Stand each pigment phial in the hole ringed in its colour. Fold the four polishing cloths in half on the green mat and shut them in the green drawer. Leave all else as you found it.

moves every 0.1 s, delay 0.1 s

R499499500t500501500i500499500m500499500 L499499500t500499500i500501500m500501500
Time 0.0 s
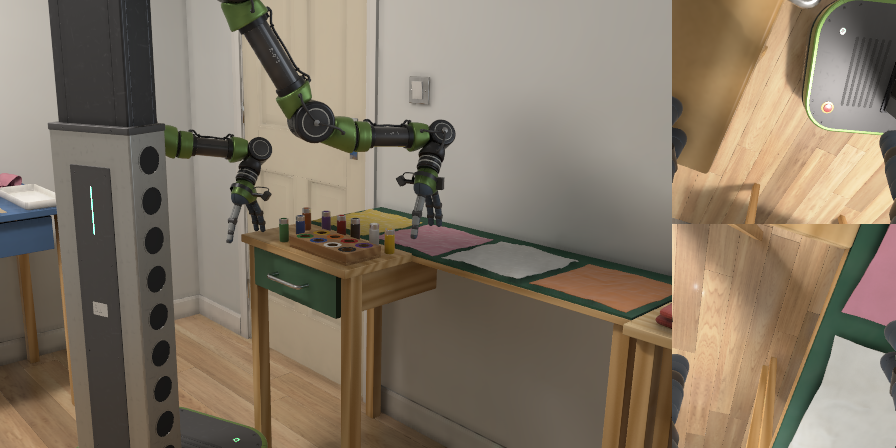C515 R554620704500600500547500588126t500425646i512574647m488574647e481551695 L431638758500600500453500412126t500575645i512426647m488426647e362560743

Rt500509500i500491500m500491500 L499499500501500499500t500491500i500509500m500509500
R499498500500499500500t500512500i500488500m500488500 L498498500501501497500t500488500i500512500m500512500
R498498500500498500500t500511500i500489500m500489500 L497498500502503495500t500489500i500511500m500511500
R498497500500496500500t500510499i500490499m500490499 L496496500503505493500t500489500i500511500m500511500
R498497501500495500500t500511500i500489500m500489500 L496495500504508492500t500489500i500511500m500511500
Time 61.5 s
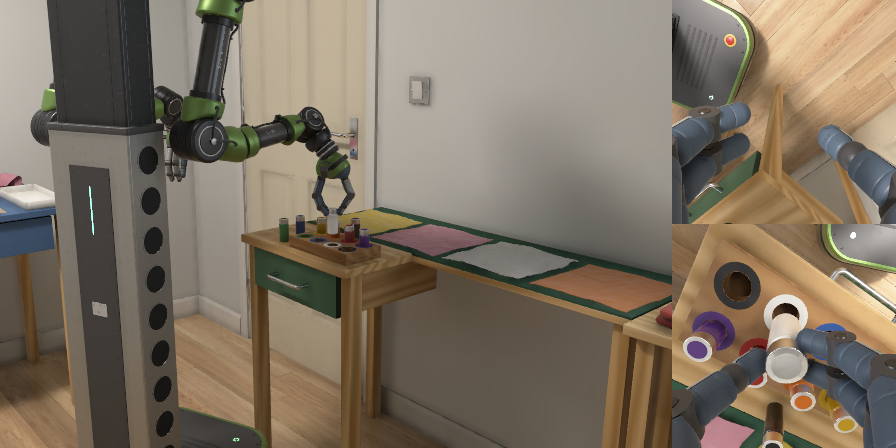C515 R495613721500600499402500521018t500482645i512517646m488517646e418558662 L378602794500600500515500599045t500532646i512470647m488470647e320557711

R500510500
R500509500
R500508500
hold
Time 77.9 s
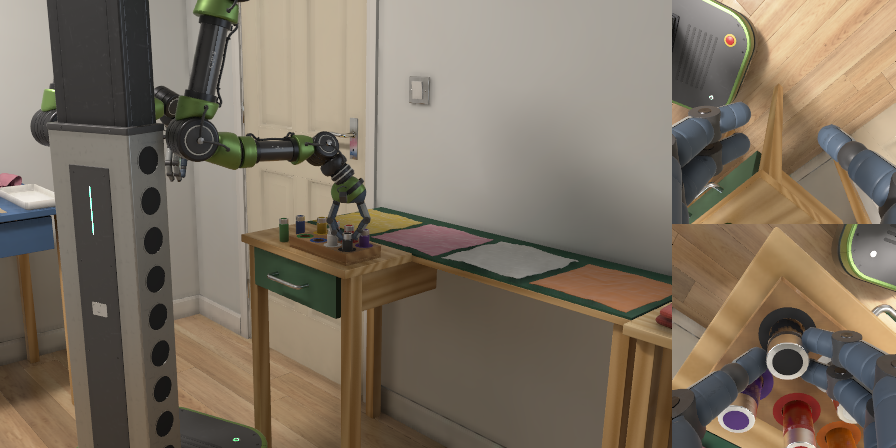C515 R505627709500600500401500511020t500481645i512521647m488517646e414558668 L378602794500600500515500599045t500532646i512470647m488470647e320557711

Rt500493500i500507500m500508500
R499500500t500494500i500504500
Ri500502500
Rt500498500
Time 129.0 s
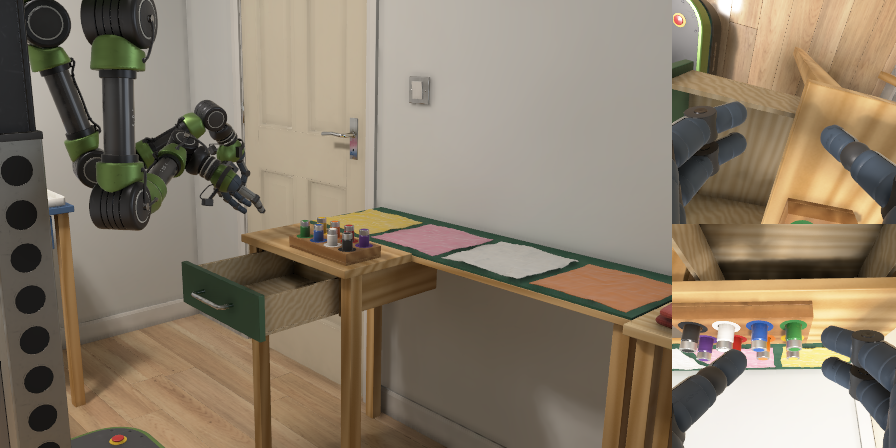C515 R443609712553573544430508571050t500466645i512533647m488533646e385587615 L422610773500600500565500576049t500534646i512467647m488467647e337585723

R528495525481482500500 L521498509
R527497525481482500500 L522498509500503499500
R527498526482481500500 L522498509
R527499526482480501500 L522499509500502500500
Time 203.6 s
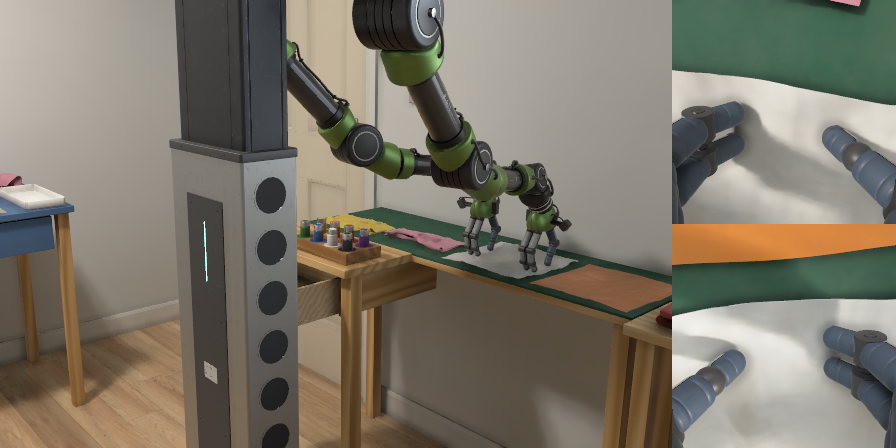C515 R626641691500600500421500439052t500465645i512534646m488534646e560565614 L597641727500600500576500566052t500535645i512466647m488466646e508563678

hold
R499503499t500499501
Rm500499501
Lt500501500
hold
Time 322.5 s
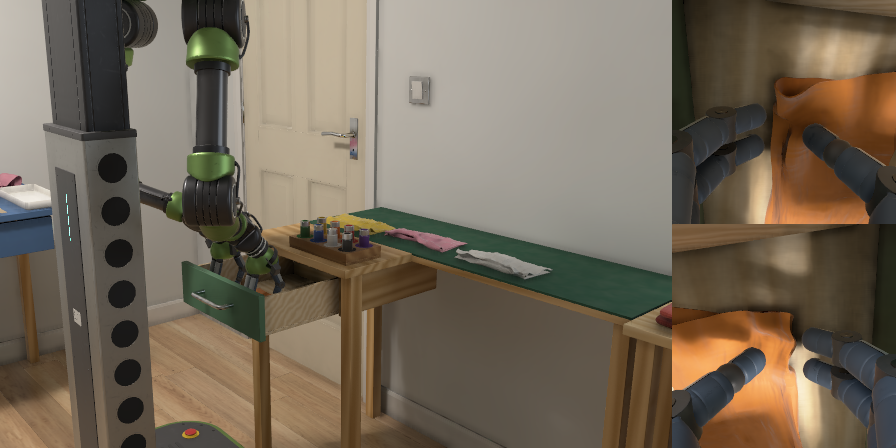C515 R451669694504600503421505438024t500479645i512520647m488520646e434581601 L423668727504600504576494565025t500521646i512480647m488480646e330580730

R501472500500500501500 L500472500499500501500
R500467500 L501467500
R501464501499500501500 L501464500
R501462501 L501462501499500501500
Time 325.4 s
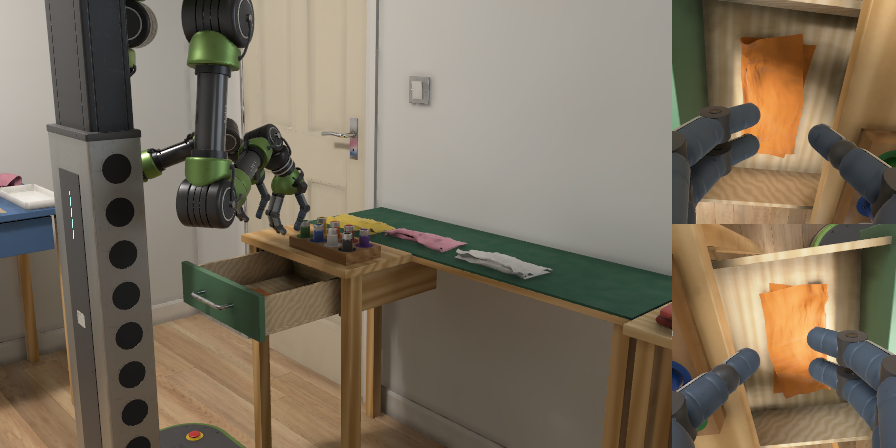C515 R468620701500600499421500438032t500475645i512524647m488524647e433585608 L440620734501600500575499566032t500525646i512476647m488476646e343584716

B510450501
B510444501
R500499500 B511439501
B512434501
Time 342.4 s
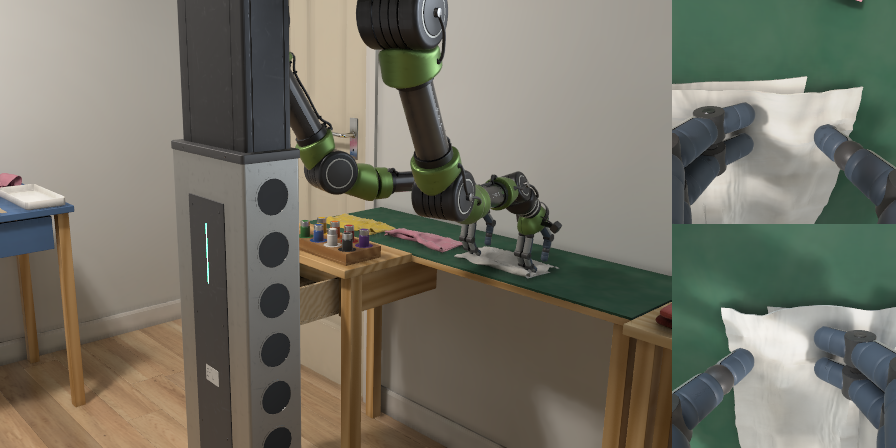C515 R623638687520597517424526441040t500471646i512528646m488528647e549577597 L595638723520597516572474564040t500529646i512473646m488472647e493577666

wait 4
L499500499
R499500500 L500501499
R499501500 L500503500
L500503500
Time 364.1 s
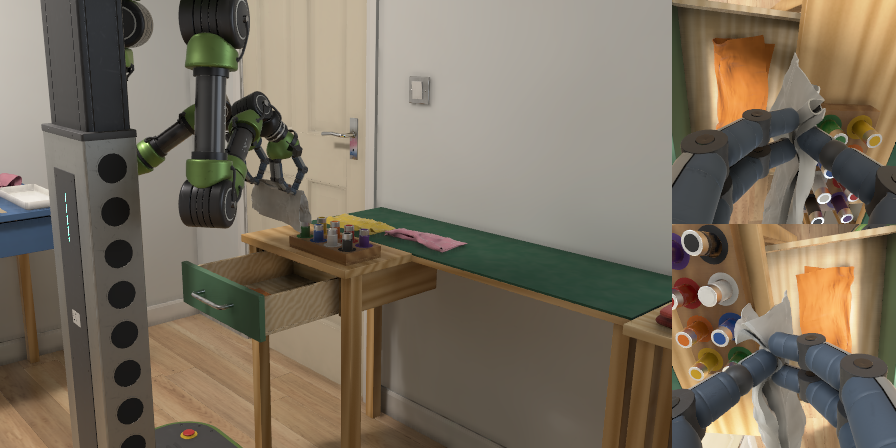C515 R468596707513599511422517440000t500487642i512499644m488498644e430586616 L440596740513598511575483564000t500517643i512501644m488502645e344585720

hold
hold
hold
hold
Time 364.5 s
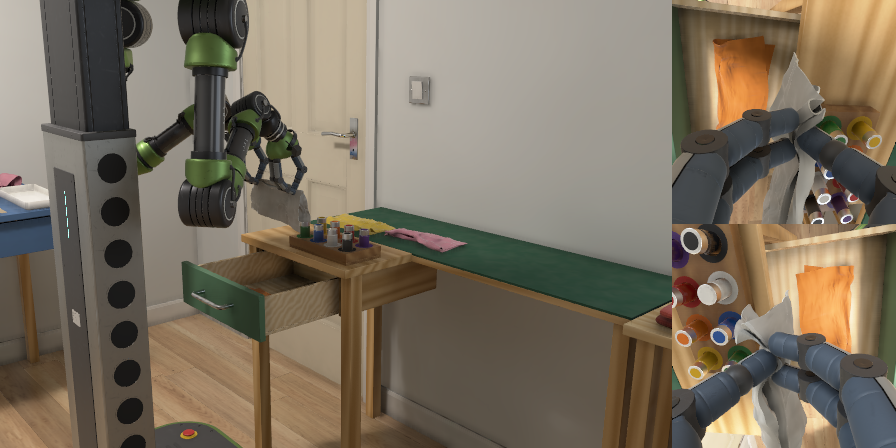C515 R467596707513598511422517440000t500487642i512499644m488498644e430586616 L440596741513598511574483564000t500517643i512501644m488502645e343585720

hold
hold
R499501500 L499501500
R499502499 L499502500
R499506499 L499506499
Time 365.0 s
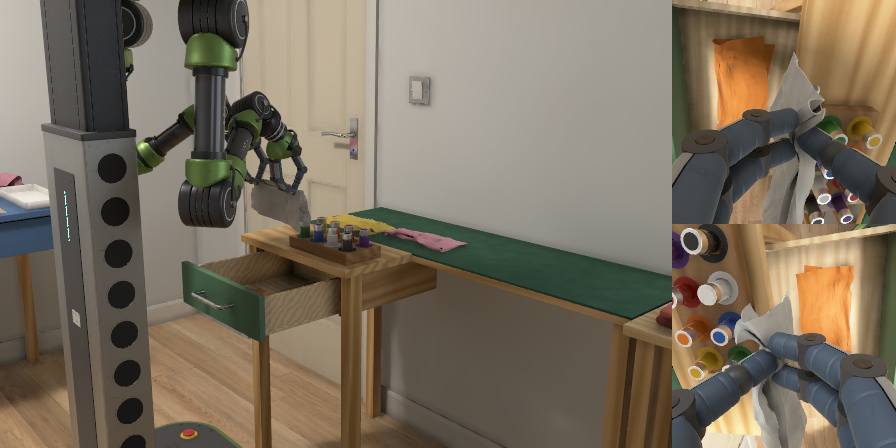C515 R467597707513598511422517440000t500487642i512499644m488498644e430586616 L440596741513598511574483564000t500517643i512501644m488502645e343585720

R499509499 L499509499
R499513499 L499513499
R499517500 L498516499
R498521500501500499500 L498520500501500499500
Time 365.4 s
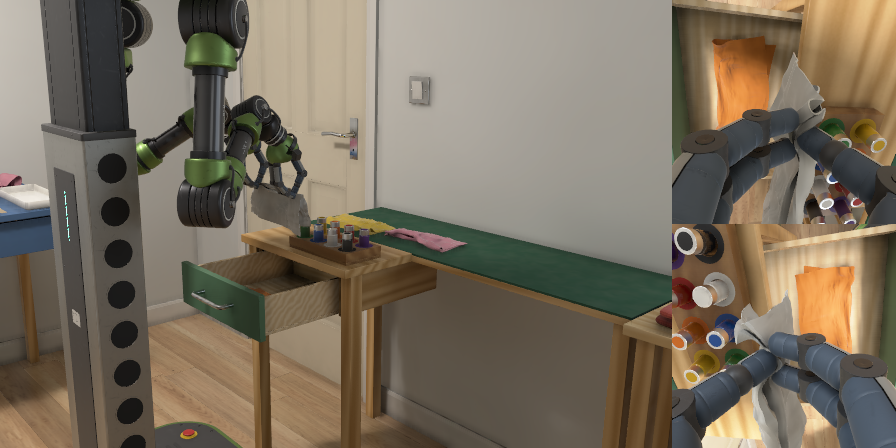C515 R467600707513599511422517440000t500487642i512499644m488498644e430585615 L440599740513598511574483564000t500517643i512501644m488502645e342585720

R498524500 L498524500
R498527499 L498527499
R498528499 L498529499
R498530499 L498530499500500499500
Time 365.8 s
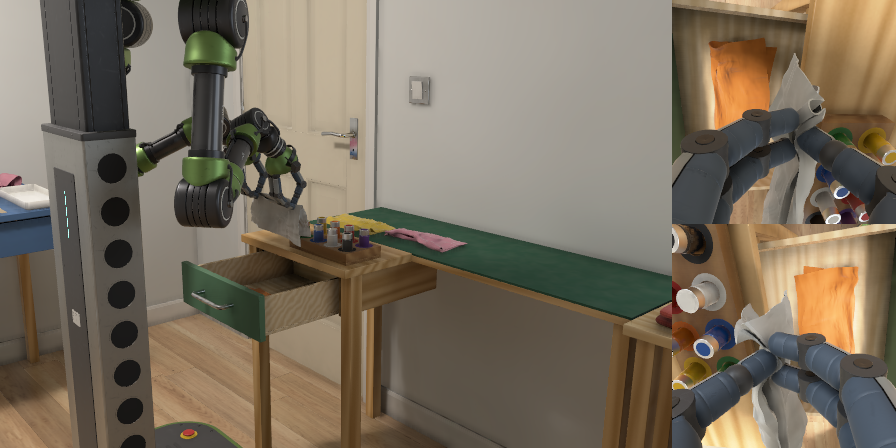C515 R467607707514598511422518440000t500487642i512499644m488498644e430584611 L439607740514598512574482564000t500517643i512501644m488502645e338584720

R498530499501500499500 L498531499
R498531499 L497531500501500499500
R498531500 L498531500
R498531500501499499500 L498531500501500499500
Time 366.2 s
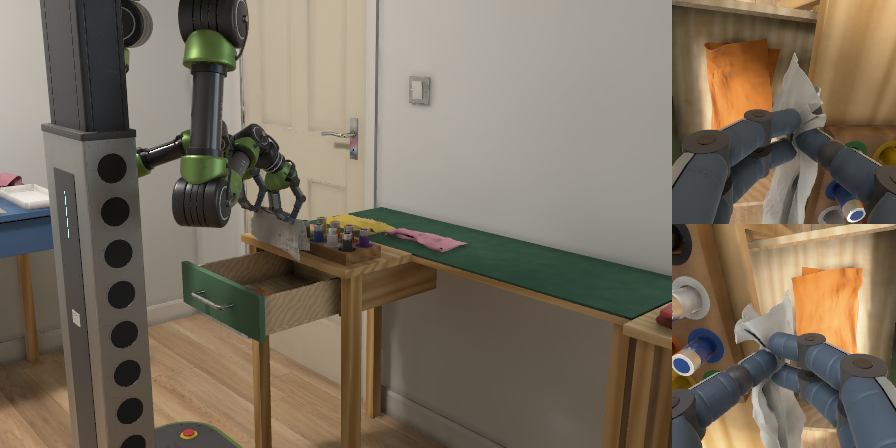C515 R466617707515598512422519440000t500486642i512499644m488498644e429583607 L439617740515598512574481564000t500516643i512502644m488502645e334582720

R499531500 L498531500
R499531500 L499531500
R500531500501500499500 L499531500500499499500
R501531501 L500531501
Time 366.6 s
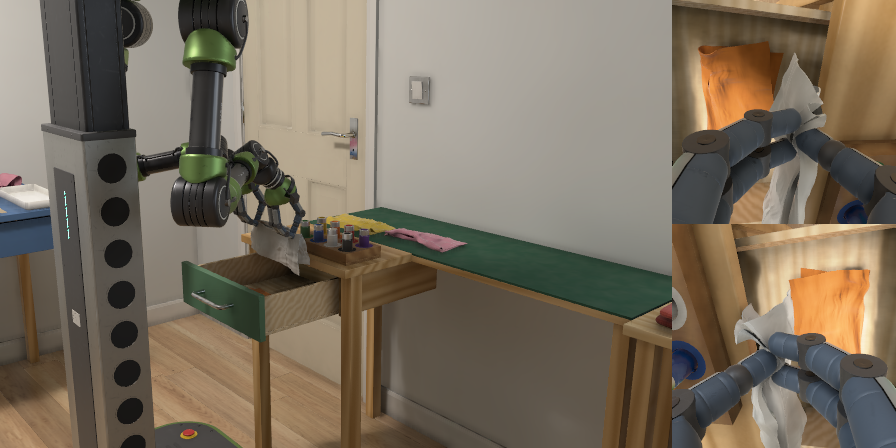C515 R466627707516598513423520439000t500487642i512499644m488498644e429582605 L439627740515598513574480564000t500516643i512502644m488502645e331582720

R501531501 L501531501
R502531501 L502531501500500499500
R502531501 L502531502
R501531501 L501531501
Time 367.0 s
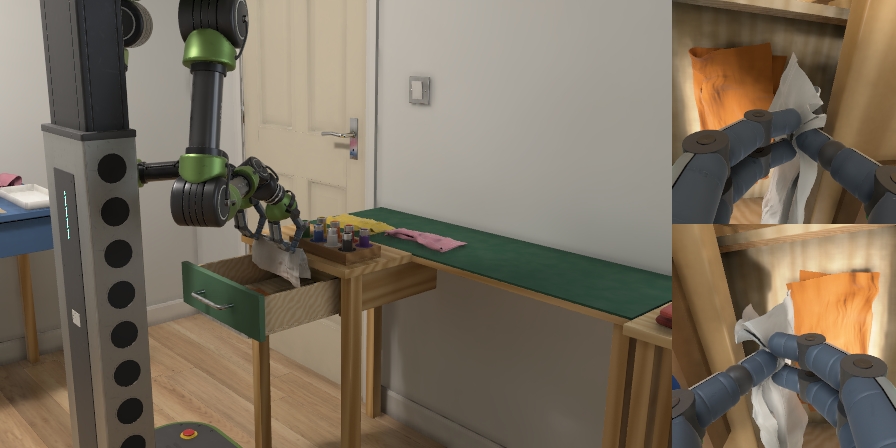C515 R466637708516598513423521440000t500487642i512499644m488498644e429582605 L439637741516598513573480565000t500516643i512502644m488502645e331582720

R500531500 L500531500
R498530499 L498531499
R496530497 L496530497
R493529494 L493529494
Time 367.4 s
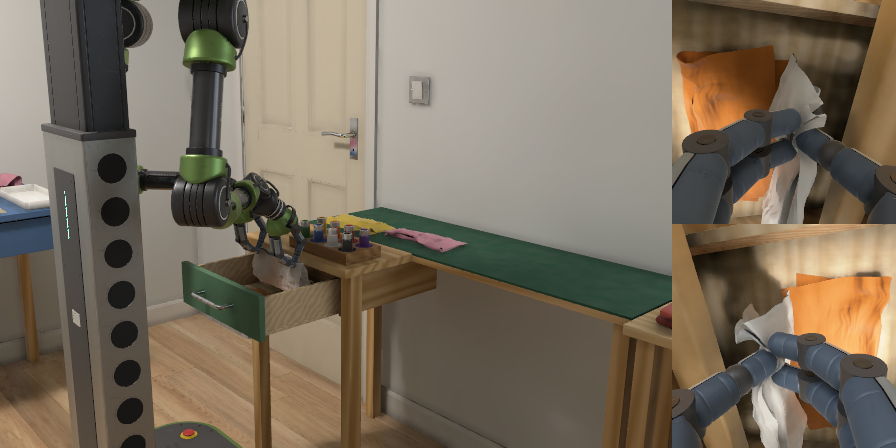C515 R466647708516598513423521440000t500487642i512499644m488498644e429583606 L439647741516598513573480565000t500516643i512502644m488502645e332582720

R490528492 L490528492
R487526489 L487526490
R486524488499500501500 L485525488500500501500
R484523486498500502500 L484523487499500502500
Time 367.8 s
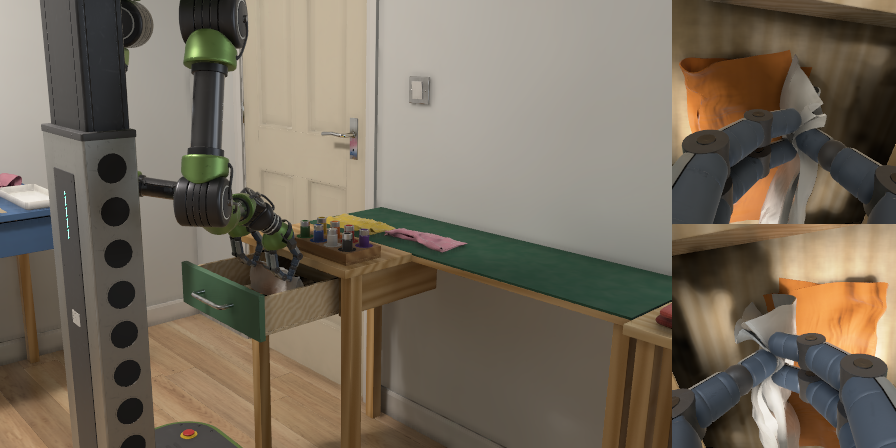C515 R463655705516598513423521440000t500487642i512499644m488498644e430583605 L436655739516598513573479565000t500516643i512502644m488502645e331582721

R484522486 L483522486498500502500
R484521486498500502500 L483521487498500502500
R484519487498500503500 L484519487498500502500
R485516488 L485516488498500502500
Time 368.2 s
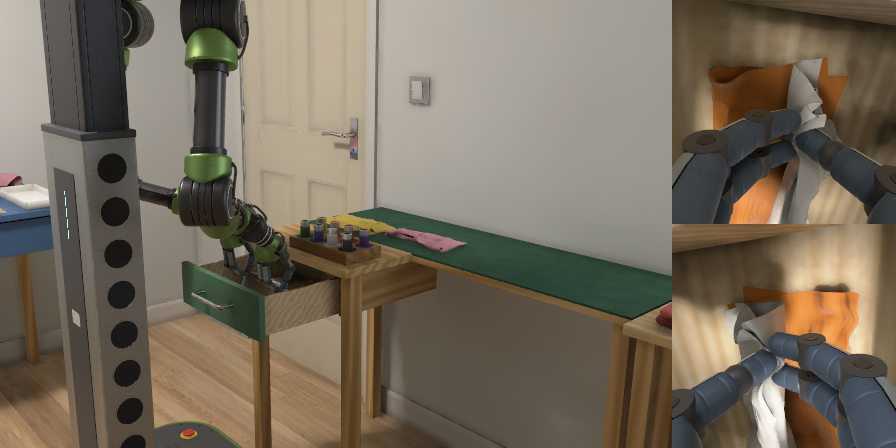C515 R458663701514598511423518439000t500486642i512499644m488498644e433582603 L431663734514598511574482565000t500516643i512502644m488502645e330581724

R486513488498500503500 L486513488498500502500
R488510490 L488510490498500502500
R490507491 L489507491
R492504493499500501500 L492504494499500502500
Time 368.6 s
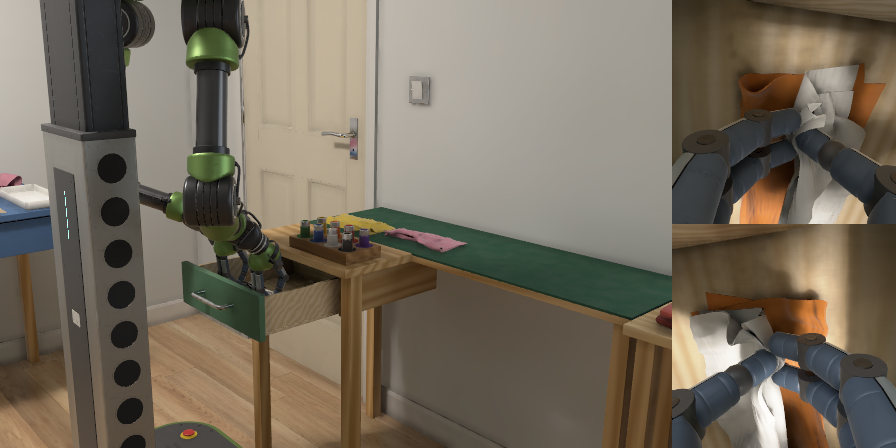C515 R454667698512599509422515439000t500486642i512499644m488498644e435582602 L427667731512599509574485565000t500516643i512502644m488502645e329580727

R494502495 L494502496
L497501497
hold
hold
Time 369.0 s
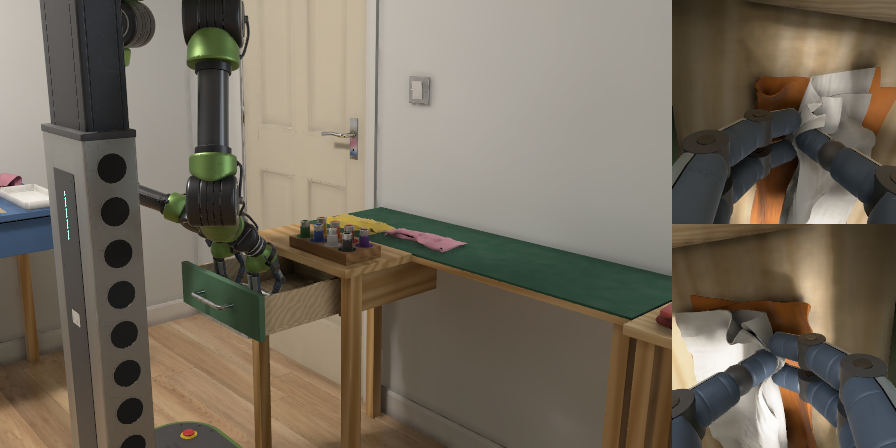C515 R452668696511599509422514439000t500486642i512499644m488498644e436581601 L425668729511599509574486565000t500516643i512502644m488502645e329580728

hold
hold
hold
R500500500
R501501500
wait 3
Ri500482489 Lm500520488
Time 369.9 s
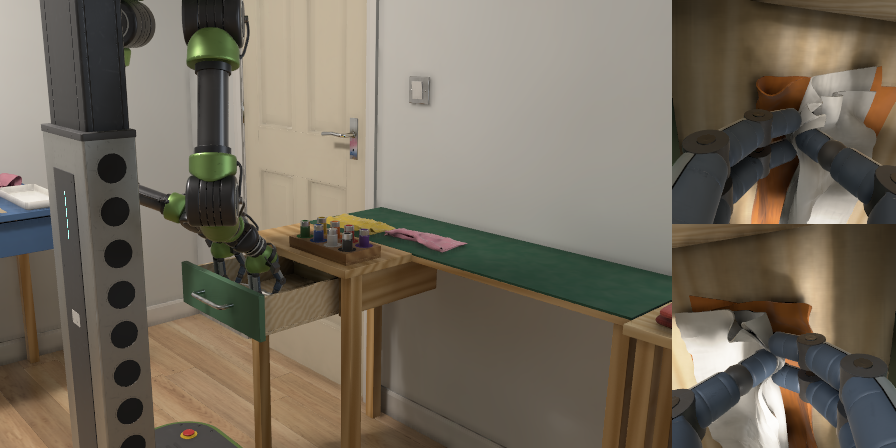C515 R453668696511599509422514439000t500487642i512499644m488498644e436581601 L425668729511599509574486565000t500516643i512502644m488502645e329580728

Rt500515494i500491494m500492494 Lt500483492i500508494m500510493
Rt500501500i500509500m500510500 Lt500496500i500490501m500491500
Rt500492503i500522502m500522502 Lt500506503i500477503m500477502
Rt500488504i500523503m500524503 Lt500509503i500476503m500476502
Li500480502m500480502
Rt500495502i500508501m500509501 Lt500505501i500491501m500491501
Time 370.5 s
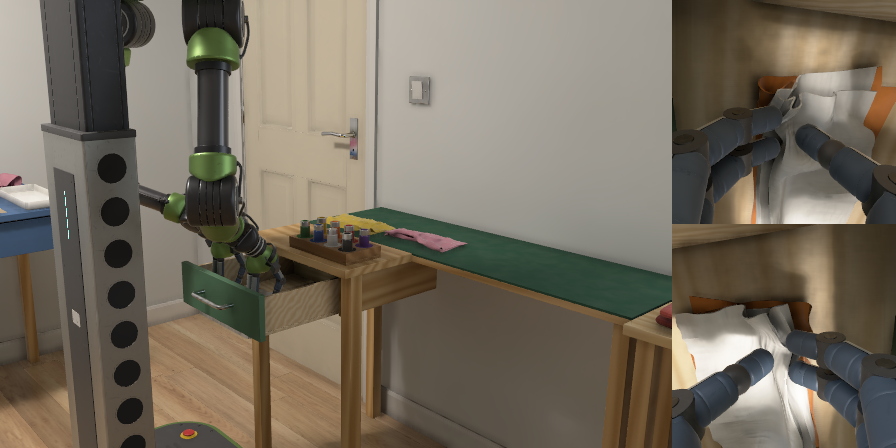C515 R453668696511599509422514439015t500482644i512514646m488514646e436581601 L425668729511599509574486565016t500519645i512486646m488486646e329580728

Rm500502500 Lt500501500i500498500m500498500
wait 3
R499500499499500501500 L499500499499500501500
R498500498498500502500 L498500498498500502500
R496499497497500504500 L496500497497500503500
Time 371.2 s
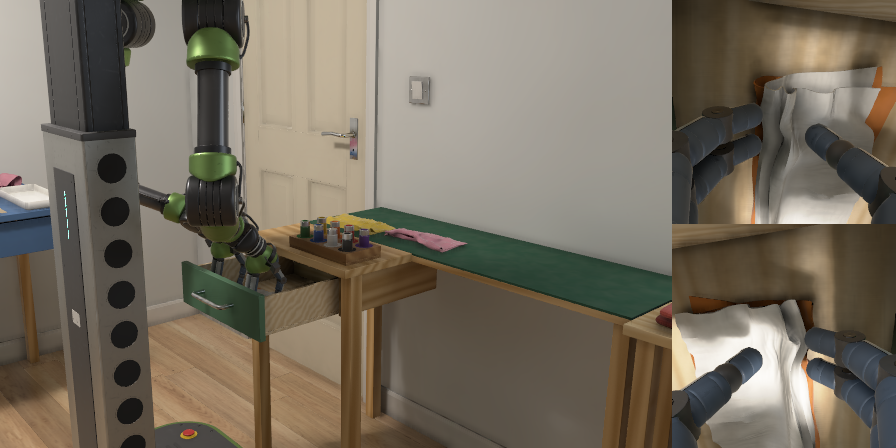C515 R453668696511599509422514439028t500477646i512522647m488522647e436581601 L425668729510599509574487565028t500523645i512478647m488478647e329580728

R495499496496500505500 L495499496496500504500
R494499496496500506500 L494499496496501505500
R494499495496500506500 L494500495495501506500
R494500495496500505500 L494500495495500506500
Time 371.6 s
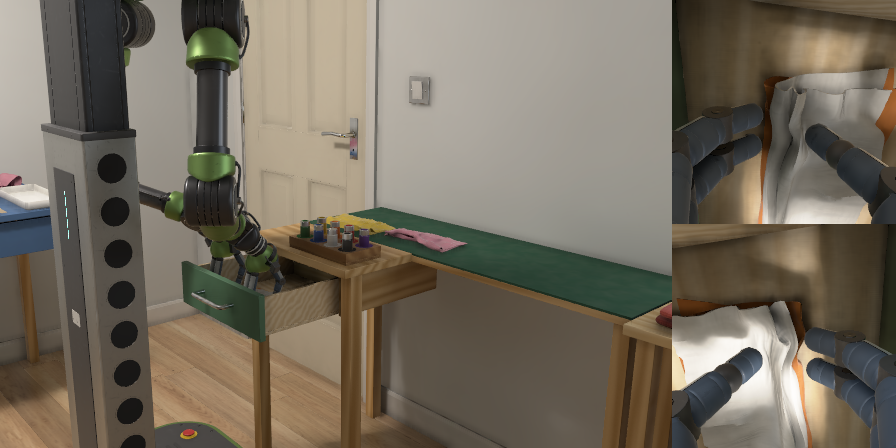C515 R451668695506600505422508438028t500477646i512522647m488522647e435581602 L424668728507600505575492566028t500523645i512478647m488478647e328580727

R494500495496500505500 L494500495496500505500
R494500495 L495499496
L496499496
R497497497 L497497498
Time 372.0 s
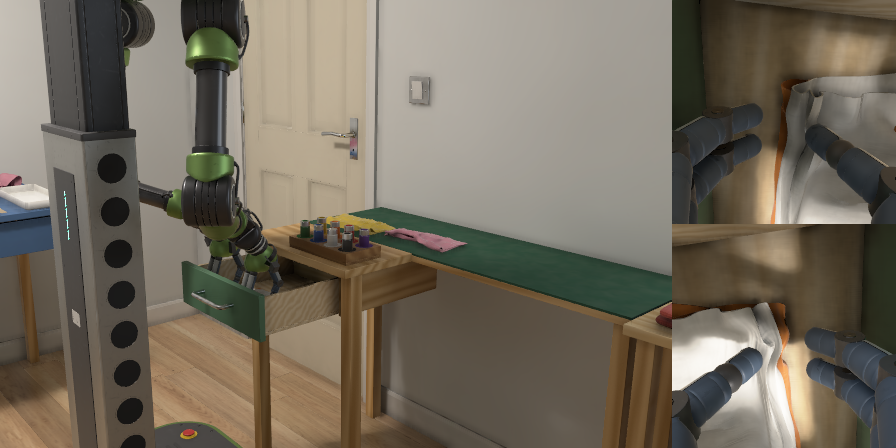C515 R449668693501600501421501438028t500477646i512522647m488522647e434581602 L422668727501600501575499566028t500523645i512478647m488478647e329580726

R498493499 L498494499
R499486499 L499486500
R500479500 L500479500
R500472500 L500471500
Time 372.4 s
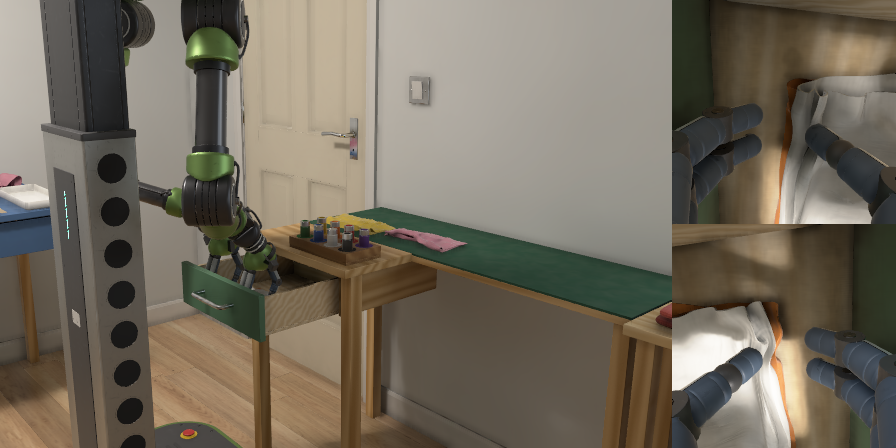C515 R448666693500600500421500438028t500477646i512522647m488522647e434581601 L421666726501600500576499565028t500523645i512478647m488478647e328580727

R500466501 L501466500
R501463501 L501463500
R502461501t500496500i500504500m500504500 L501461501t500504500i500496500m500496500
R503461502t500494500i500506500m500506500 L503461502t500506500i500494500m500494500
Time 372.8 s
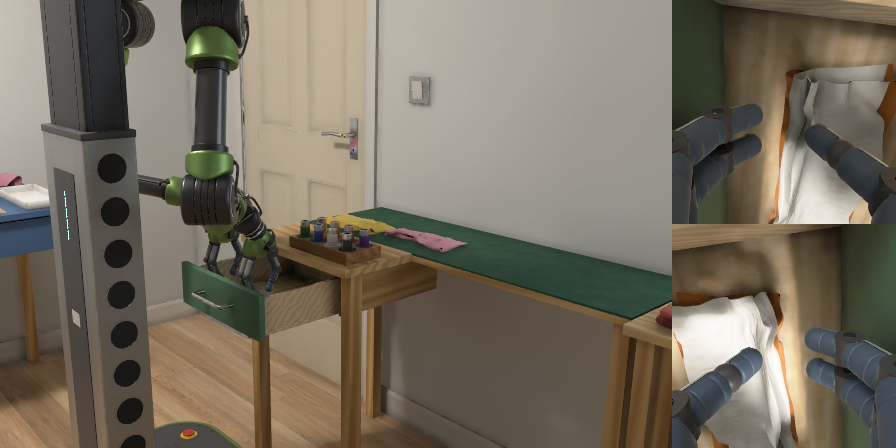C515 R449656693500600500421500438028t500477646i512522647m488522647e434580598 L421656726501600500576499565028t500523645i512478647m488478647e325579727

R505460504 L505461504
R507461506 L507462506i500497500
R509462508 L509462508
R512464510 L512463510
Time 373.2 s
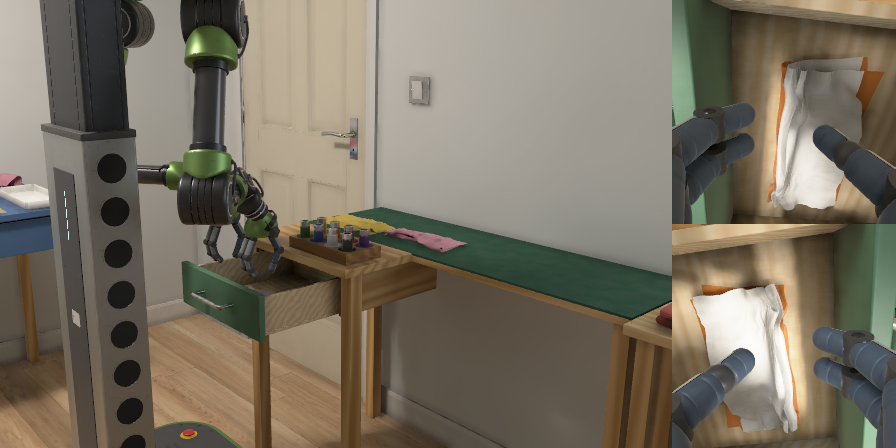C515 R450644694500600500421500438039t500471646i512528647m488528647e433580597 L422644727501600500576499566039t500529645i512472647m488472647e324578726

R514465512 L514464512
R516466513 L516466513
R518467514 L518468515
R519469515 L519469515
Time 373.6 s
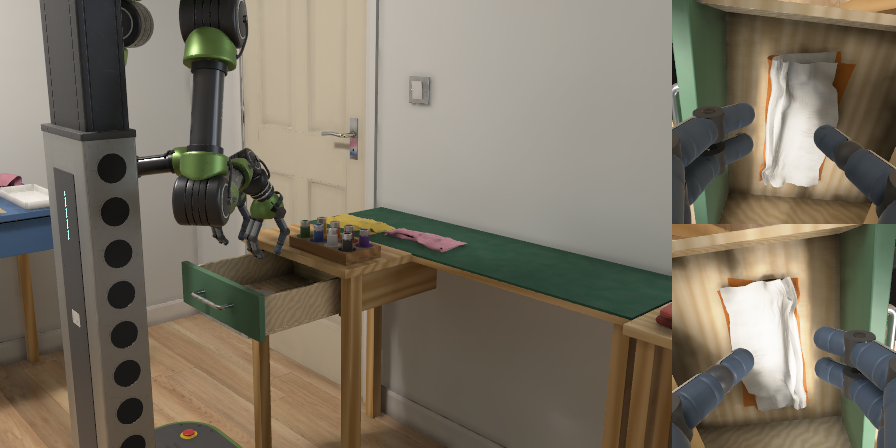C515 R454633697500600500421500438040t500471646i512528647m488528647e430581601 L426633731501600500576499566040t500529645i512472647m488472647e327580723

R519471515 L519470516
R518473515 L518473515
R516476513 L516476513
R512482510 L512482510
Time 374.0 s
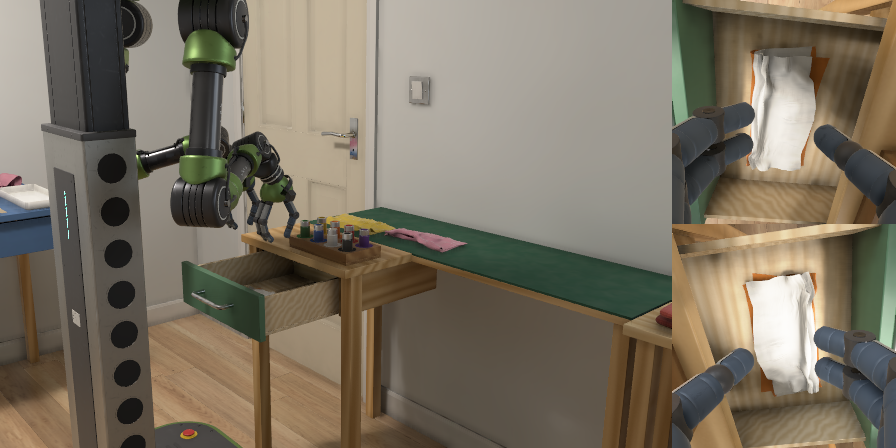C515 R460623702500600500421500438040t500471646i512528647m488528647e429584608 L433623736501600500576500565040t500529645i512472647m488472647e334583719

R508487507 L508487507
R504493504
hold
L500499500
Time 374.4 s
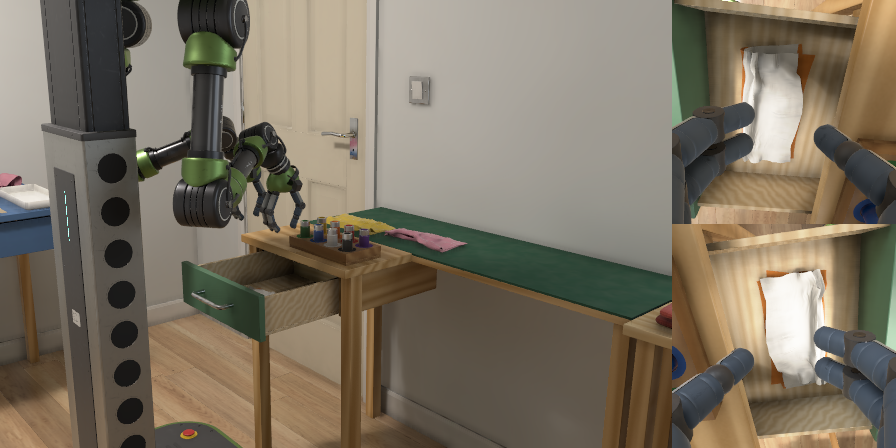C515 R463619705500600500421500438040t500471646i512528647m488528647e429585613 L436618738500600500576500565040t500529645i512472647m488472647e339584719

hold
hold
B502496500
B507487500
R501500499 B513474500
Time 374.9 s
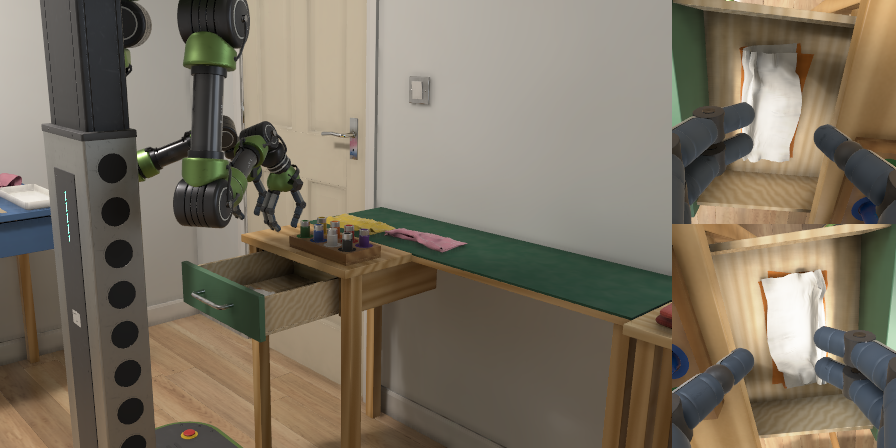C515 R464618705500600500421500438040t500471646i512528647m488528647e429585613 L437618738501600500576499565040t500529645i512472647m488472647e340584718

B520461500
B525452500
L505500498500500501500 B528447500
B528447501
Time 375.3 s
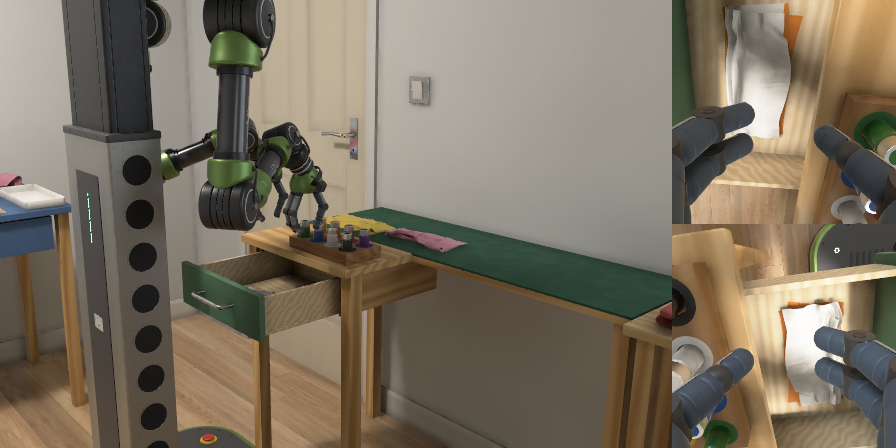C515 R482618697500600500421500438040t500471646i512528647m488528647e444585607 L454618730501600500576499565040t500529645i512472647m488472647e355584712

B526451501
B521459500
B515470500
B509484500
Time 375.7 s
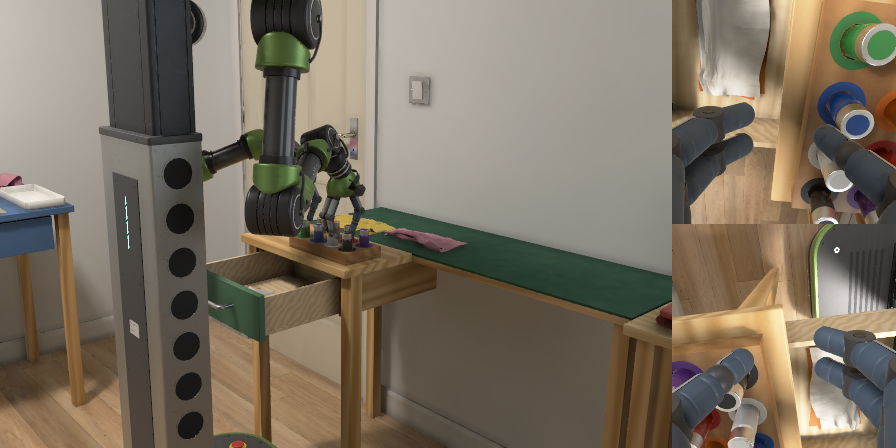C515 R503619688499600500421500438040t500471646i512528647m488528647e466585598 L475618722500600500575500566040t500529645i512472647m488472647e377584703

hold
hold
hold
hold
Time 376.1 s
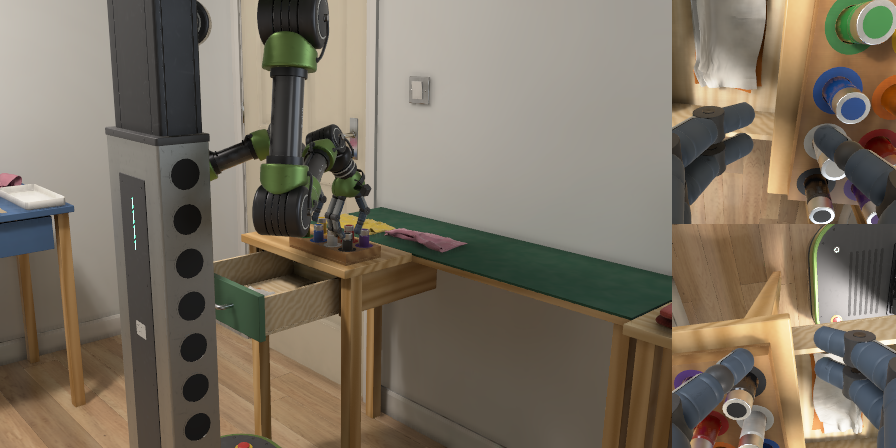C515 R504618688500600500421500438040t500471646i512528647m488528647e470585596 L477618721500600500575500566040t500529645i512472647m488472647e380584701

R502500498
hold
hold
hold
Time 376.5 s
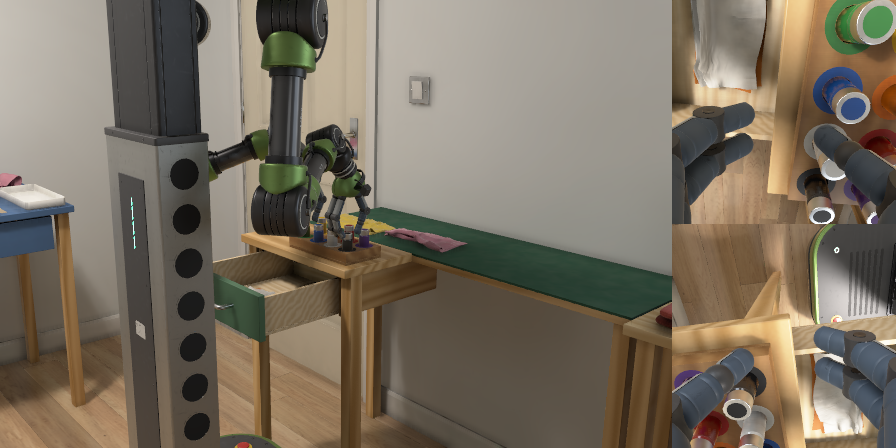C515 R505618688500600500421500438040t500471646i512528647m488528647e470585596 L477618721500600500575500566040t500529645i512472647m488472647e381584701

hold
R500498501t500504500i500496500m500496500 L501498501
R503496501t500509498i500494499m500494499 L504495502
R508492503t500504500i500497500m500497500 L510491505
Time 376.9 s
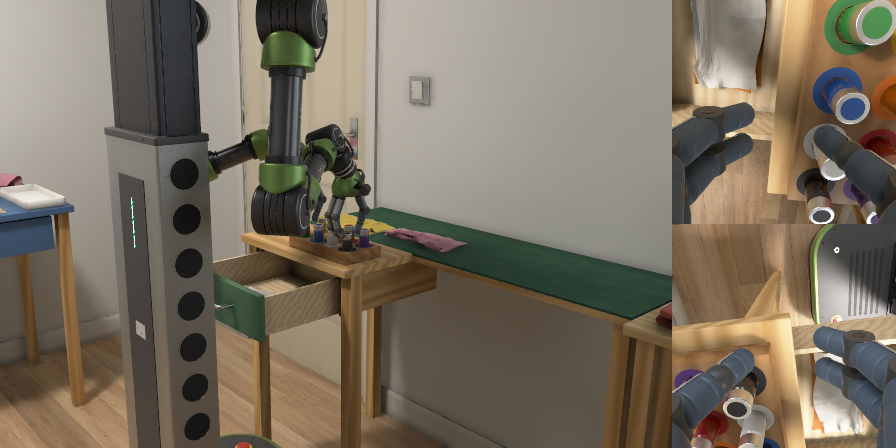C515 R505618688500600500421500438037t500472646i512527647m488527647e470585596 L477618721500600500575500566040t500529645i512472647m488472647e381584701

R512489506t500510497i500493498m500493498 L515487508
R518486511t500498500i500500501m500500501 L522484514
R523485515 L528484519
R528486519i500502501m500502501 L534486524
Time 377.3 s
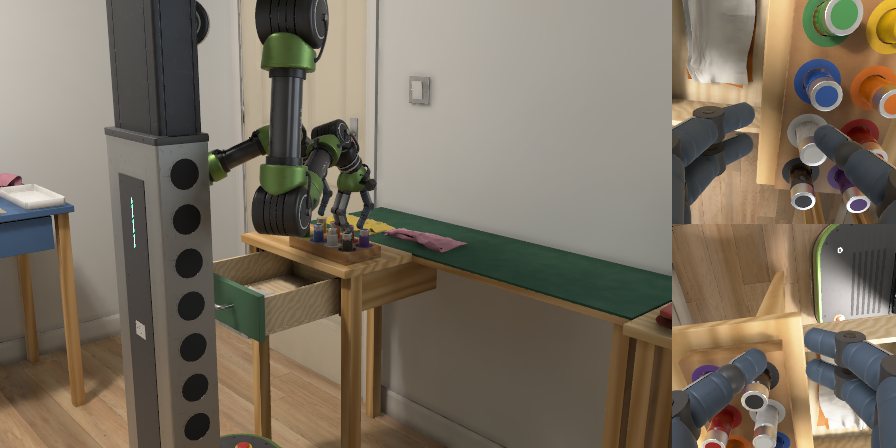C515 R509615690500600500421500438026t500479644i512522646m488522646e470586600 L482614724500600500576500566040t500529645i512472647m488472647e387586701

R531488522 L538489529
R534491524t500499501 L541493532
R534493526 L542495534
R534496527 L542497534501500498500
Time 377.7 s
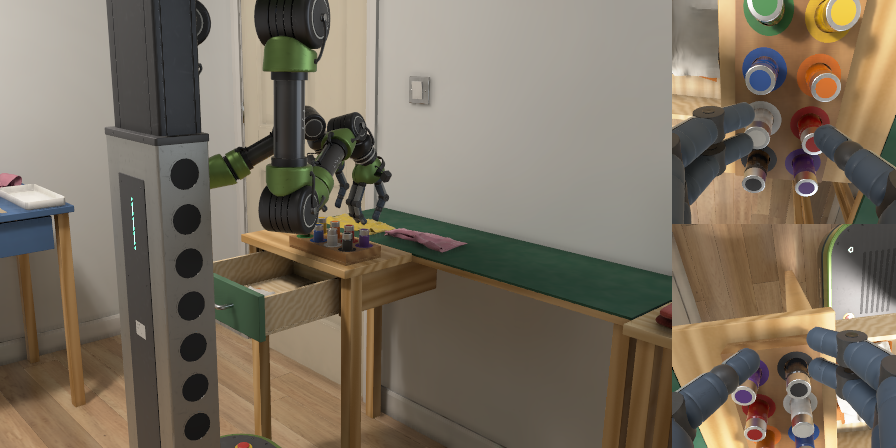C515 R519611697500600500421500438032t500475645i512524647m488524647e473587611 L494611733500600500575500566040t500529645i512472647m488472647e401588702

R534498527 L541498534503500497500
R534499527 L541499534503500496500
R533499528 L541499534504500496500
R534499528 L541500534504500495500
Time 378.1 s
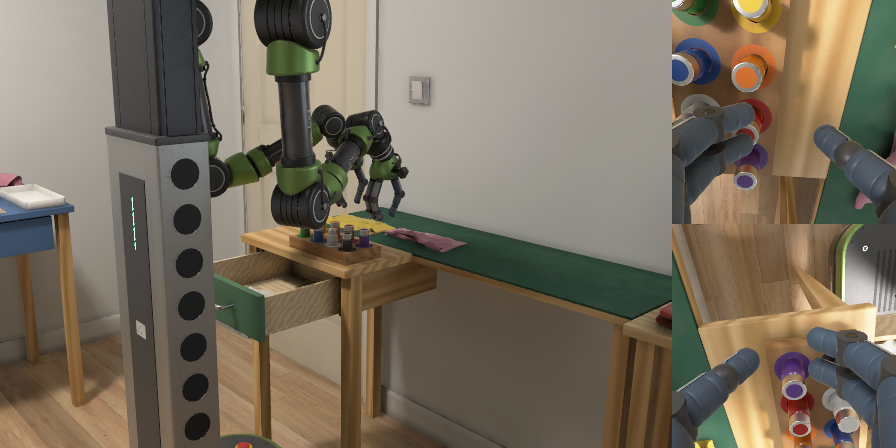C515 R529611706499600500421500438032t500475646i512524647m488524647e478588623 L508611744502600502575497566040t500529645i512472647m488472647e415587706

R534499528 L541502534504500495500
R534499528 L541505534504500495500
R534500528 L540509533504500495500
R534502527 L539513532504500495500
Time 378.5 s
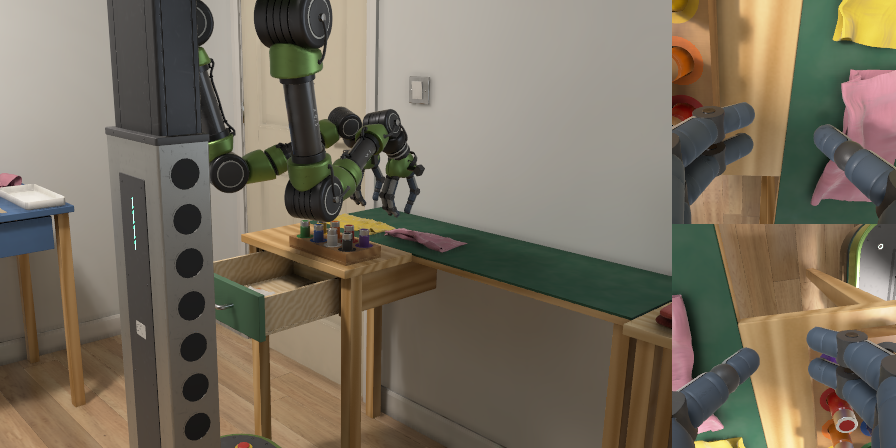C515 R540611715500600500421500438032t500475646i512524647m488524647e485586633 L521612755507600505575491565040t500529645i512472647m488472647e426585711

R533506527 L538517532504500495500
R532511526 L537521531504500495500
R531515526 L536524530504500495500
R529520524 L535527529504500495500
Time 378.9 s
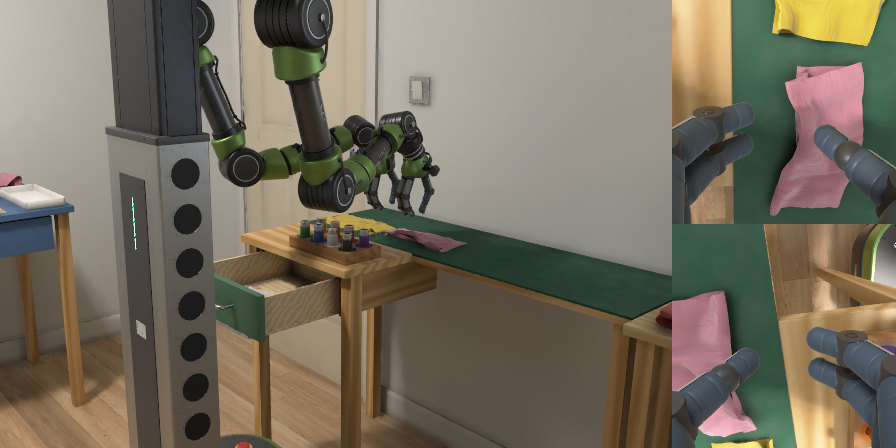C515 R551613724500600500421500438032t500475646i512524647m488524647e491583643 L534618766511599509575485565040t500529645i512472647m488472647e435582716

R527523522 L534528528504500495500
R524525519 L532527526504500495500
R521526516 L530524524504500495500
R517523514 L525521521504500496500
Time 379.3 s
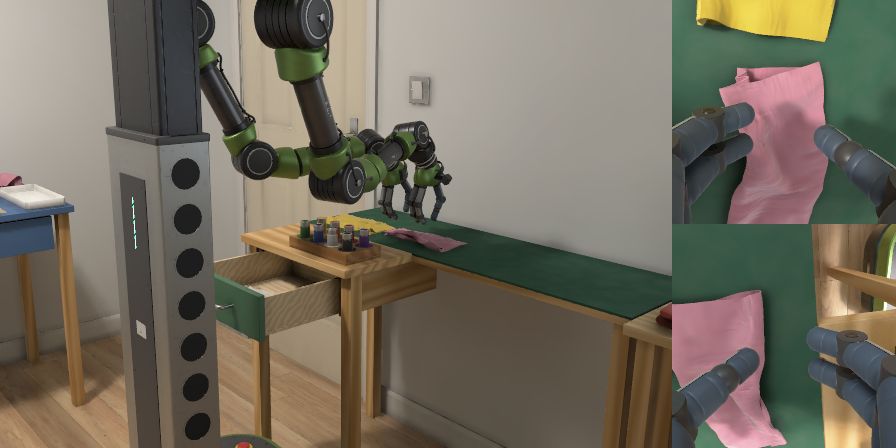C515 R560621731499600500421499438032t500475646i512524647m488524647e497580649 L545627775516598513574479564040t500529645i512472647m488472647e443578720

R513520511 L521517517503500496500
R509515508 L515513513
R506510505 L510508508
L505504505
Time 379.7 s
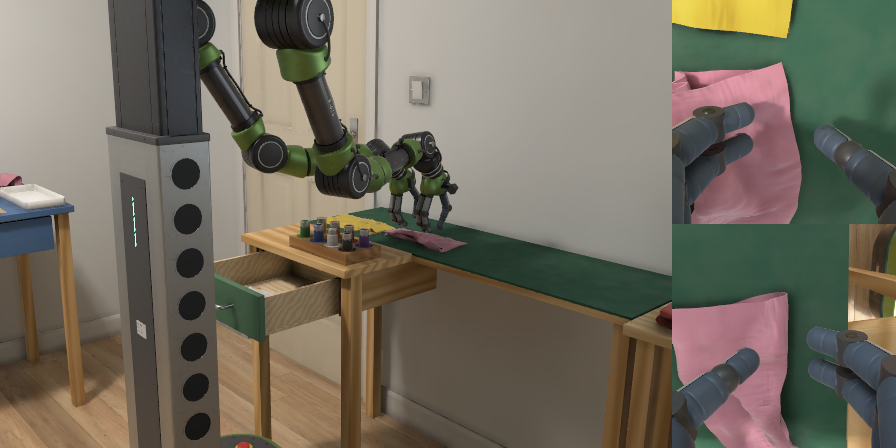C515 R564627735500600500421500438032t500475646i512524647m488524647e500577653 L552632781519597516573475564040t500529645i512472647m488472647e449575724

hold
hold
hold
hold
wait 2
